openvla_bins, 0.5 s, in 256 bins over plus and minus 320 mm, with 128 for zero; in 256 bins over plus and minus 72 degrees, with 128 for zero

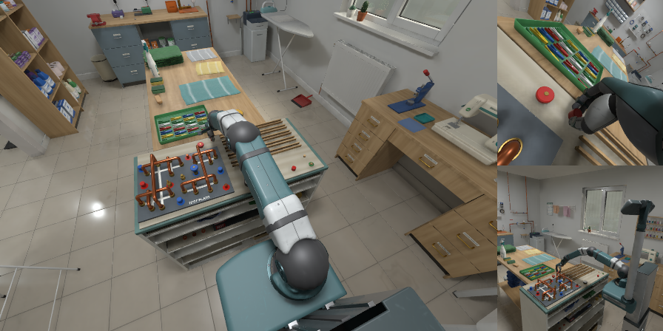R -208 -158 1064, 0 62 78, -41 -71 57, 15, tips 15 32 124, 24 61 125, 6 62 125. Base. Head -21 51. Camera 792, 0 -62 -78

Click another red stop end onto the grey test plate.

99 134 89 128 120 118 1 128 128 128 128 128 128 128 128 128 128 128 128 128 128
